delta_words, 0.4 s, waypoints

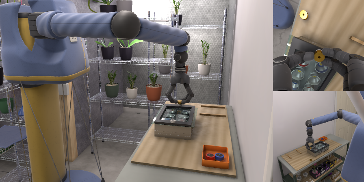R 237 445 1395, 0 100 0, 100 0 7, 16, tips 0 -21 159, 15 18 159, -15 18 160. Base. Camera 551, 0 26 97, 100 1 0

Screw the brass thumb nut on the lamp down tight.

R down 1 ccw 2 open 2t500498500i500502500m500502500
